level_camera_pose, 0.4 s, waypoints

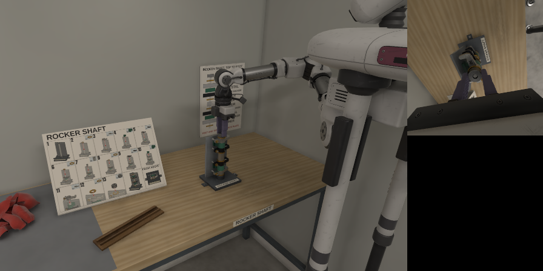R 79 424 1080, -1 100 0, 46 0 -89, 28. Base. Camera 654, 0 38 93, 100 -1 0
R520606520499600500546500411028 B500500500

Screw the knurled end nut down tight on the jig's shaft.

R520606520499600500546500411039
